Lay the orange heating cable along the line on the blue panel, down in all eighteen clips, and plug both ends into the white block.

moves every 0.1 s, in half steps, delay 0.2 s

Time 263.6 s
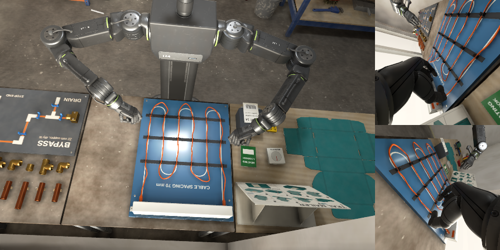C563 R459745374500593463600500501015t514520590i514559591m505537562r491534555l482533550e384699440 L574744352497589455600500494014t514480591i514441592m506463563r492466556l482467550e635695431

hold
hold
hold
hold
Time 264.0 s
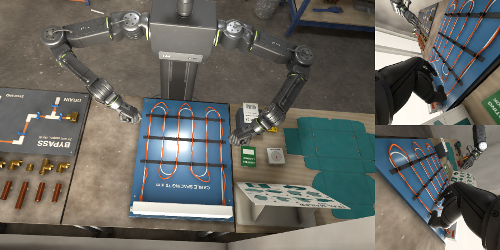C563 R459745374500593463600500501015t514520590i514559591m505537562r491534555l482533550e384699440 L574744352497589455600500494014t514480591i514441592m506463563r492466556l482467550e635695431

hold
hold
hold
hold
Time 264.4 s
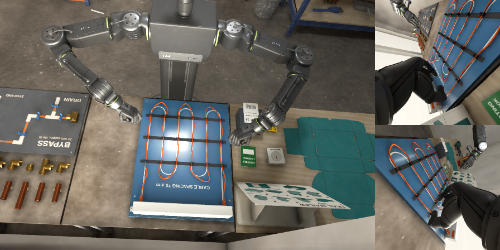C563 R459745374500593463600500501015t514520590i514559591m505537562r491534555l482533550e384699440 L574744352497589455600500494014t514480591i514441592m506463563r492466556l482467550e635695431

done
